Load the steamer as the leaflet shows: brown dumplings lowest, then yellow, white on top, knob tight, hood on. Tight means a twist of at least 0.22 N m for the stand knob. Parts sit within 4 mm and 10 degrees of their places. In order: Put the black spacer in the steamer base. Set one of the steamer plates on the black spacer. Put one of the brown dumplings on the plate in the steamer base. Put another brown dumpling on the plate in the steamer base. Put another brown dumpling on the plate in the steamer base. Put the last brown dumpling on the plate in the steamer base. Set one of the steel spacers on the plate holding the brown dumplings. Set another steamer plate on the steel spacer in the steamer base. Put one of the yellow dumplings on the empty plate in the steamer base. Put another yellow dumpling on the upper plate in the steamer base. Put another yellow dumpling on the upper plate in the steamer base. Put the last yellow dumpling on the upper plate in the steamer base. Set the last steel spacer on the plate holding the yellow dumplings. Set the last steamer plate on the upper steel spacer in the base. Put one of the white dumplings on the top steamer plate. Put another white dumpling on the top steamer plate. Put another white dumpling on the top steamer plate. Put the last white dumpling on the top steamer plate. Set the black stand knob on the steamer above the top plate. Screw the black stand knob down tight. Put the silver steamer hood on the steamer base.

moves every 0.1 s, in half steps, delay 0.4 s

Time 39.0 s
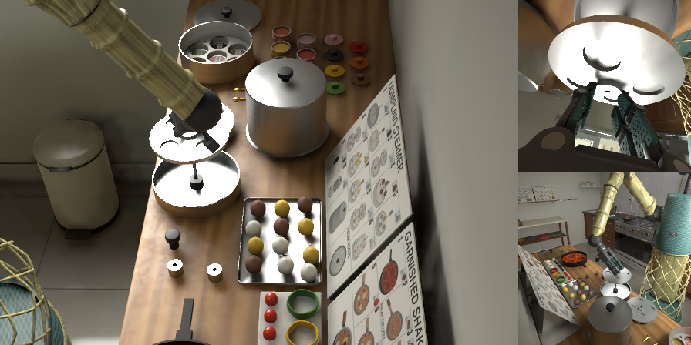C545 R452790585475571566406500465036e396653528

hold
hold
R496504500
hold
R496504498
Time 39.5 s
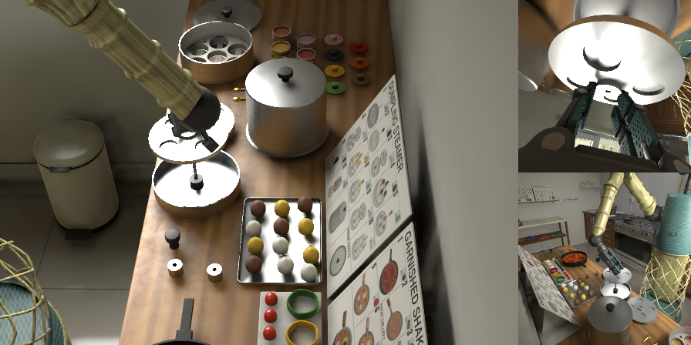C545 R451790585476571566406500465036e396652528

R498504496
R500504496
hold
R500504498
R500504498
hold
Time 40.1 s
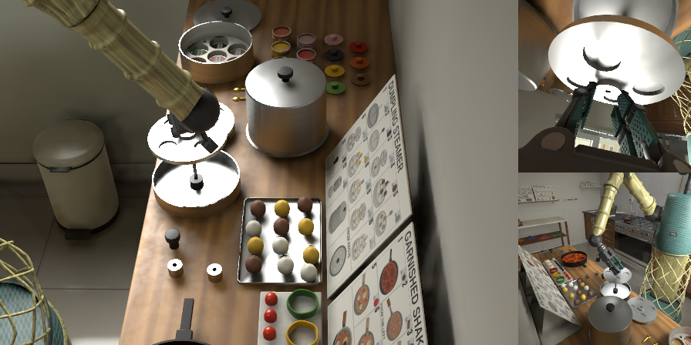C545 R451790585475570567406500465036e396652527

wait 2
R502504498
R504504496
R504504498
R504504500
hold
R504504502
hold
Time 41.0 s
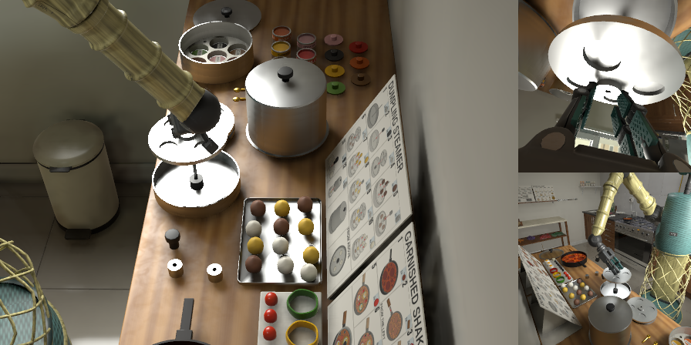C545 R451790584475570567406500465036e396653527

hold
R500504500
hold
hold
R502504502
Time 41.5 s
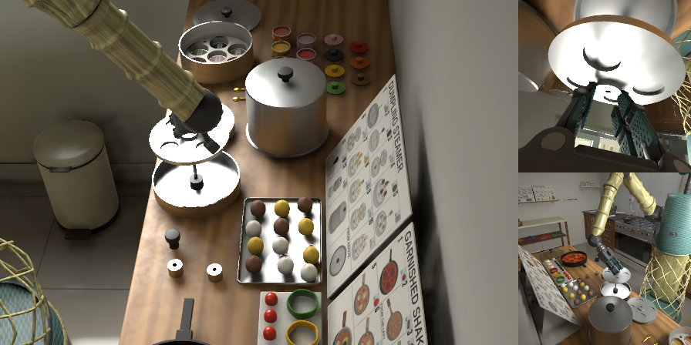C545 R452790584475571566406500465036e396653528

R502504504
R502504506
hold
R500498508
hold
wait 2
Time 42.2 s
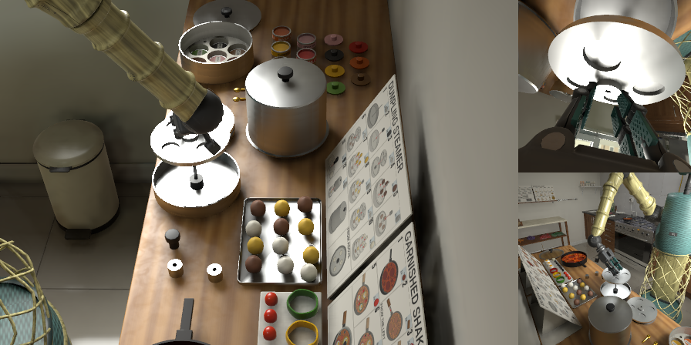C545 R452791584475571566406499465036e396653528

R498500502
R496502500
hold
R498500502
hold
hold
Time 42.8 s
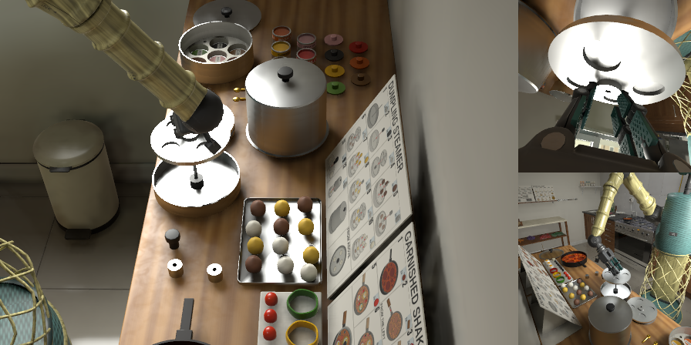C545 R452791584475571566406500465036e396653528

R498512502
R498522502
R498516502
R498506502
hold
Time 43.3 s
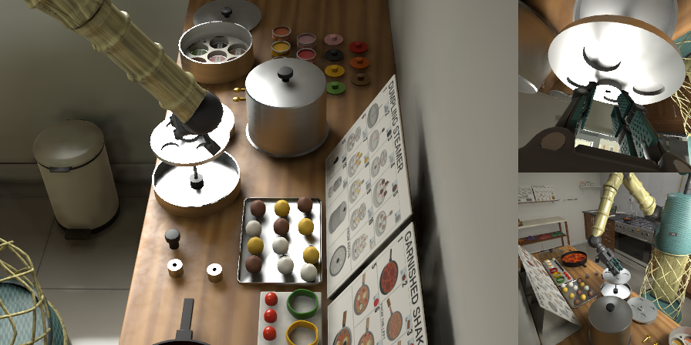C545 R452792584476571566406500465036e397653528

hold
R498528502
R498560502
R498578502
R498582500
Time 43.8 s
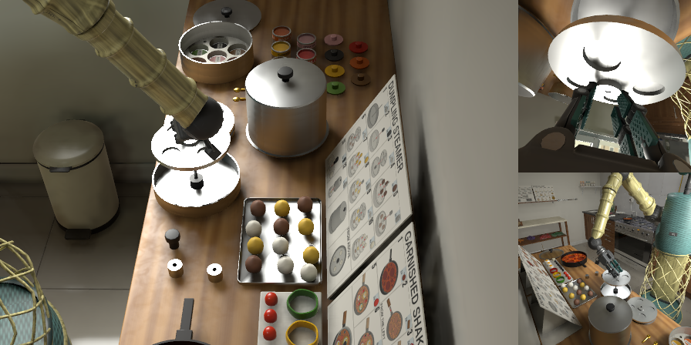C545 R452795584476571566406500465036e398656528

R498574500e534556503
R498562500
R498544502
R498528500
R498510500
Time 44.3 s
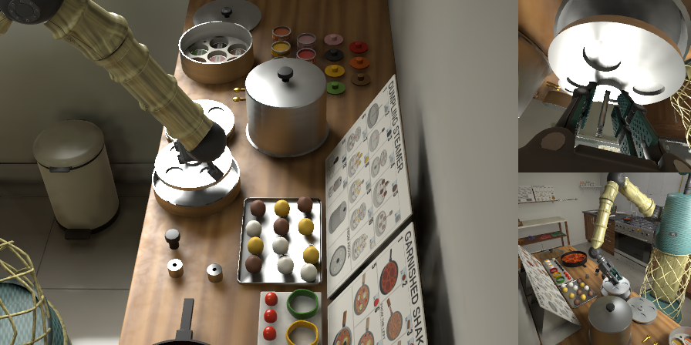C545 R452812584475570566406500465036e405667527

hold
R500500502
hold
hold
R498500500500500500511
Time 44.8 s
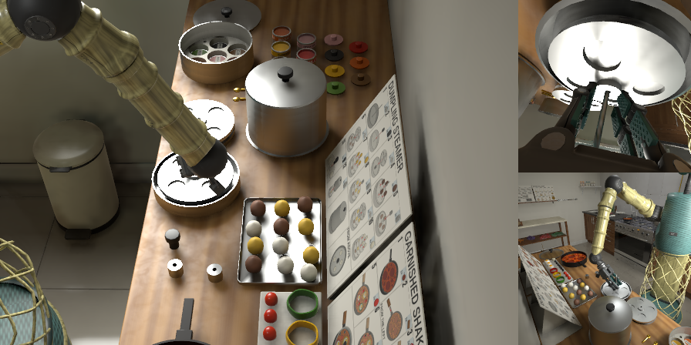C545 R452821584475570567406500465036e410675527

hold
hold
hold
R500496500
R502474500
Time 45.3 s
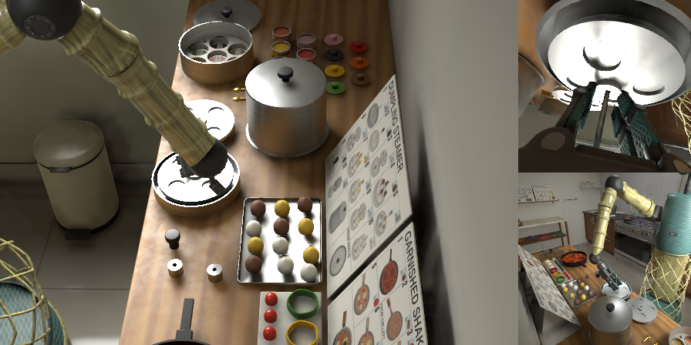C545 R452821584475570566406500465043e410675527

R502448498498500498500
R504434490496500498500
R508434482494500498500
R513450476492500496500
R519468470490502496500
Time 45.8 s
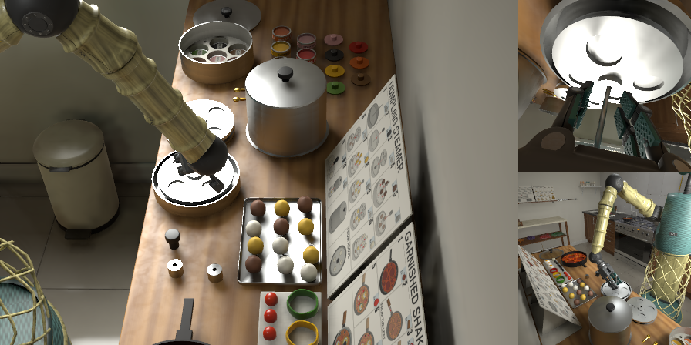C545 R452818584475571566406500465048e409674527

R525476457486502496500
R531480443482502494500
R540494429476502493500e489486536
R546512415472504491500e499500544
R550528411470504491500
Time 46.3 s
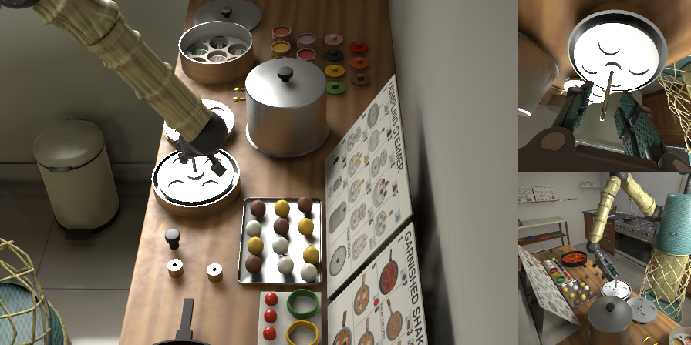C545 R456804577479576561406500466048e402661528

R550534409470504491500
R548538409470504491500
R548538409470504491500
R550538411470504491500
R548538411468504491500
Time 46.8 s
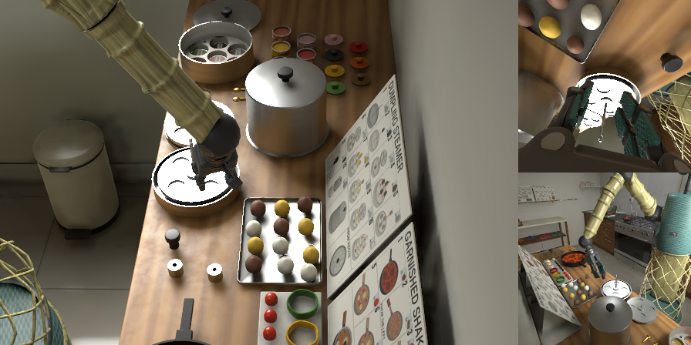C545 R468806555486590541405500469048e400659537

R546536415470504491500
R544534419472502491500
R534528435478502493500
R525520451482502494500
R513510474
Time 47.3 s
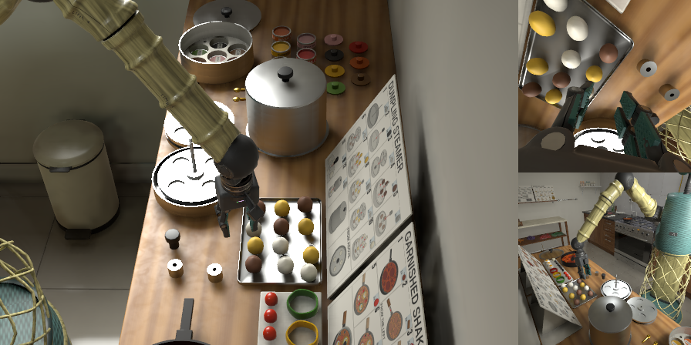C545 R482816531495599515404499473048e406669545

hold
R500500500498500498500
hold
R498504502500500500496
R494516508
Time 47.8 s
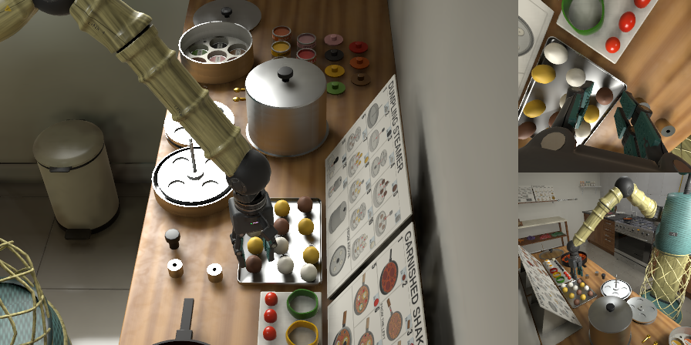C545 R489821517500600501403500475048e410678550

R490528512
R492532510
R496532504e508522508
R498530500e510524506
R500526500e508520500
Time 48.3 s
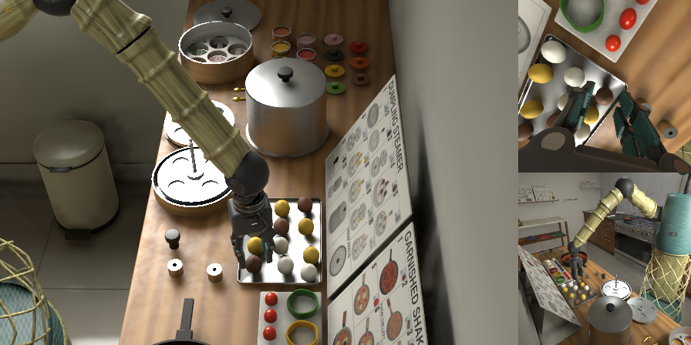C545 R488824518500600500403500475044e410679550

R500516500e504512498
Re500502500
hold
hold
R500500502500500500490
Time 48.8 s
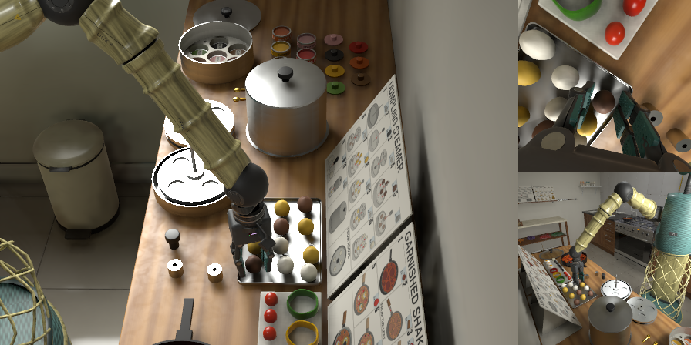C545 R487832519500600500403500475044e413685551

hold
hold
hold
R500500500
R500500500500500500497
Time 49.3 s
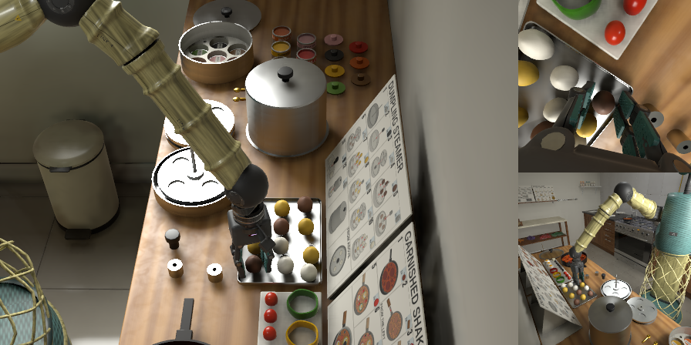C545 R487832519500600500403500475038e413685551

R500500500500500500496
R498500500498500500490
R498500500498500500510
hold
hold
R500500500500500500491
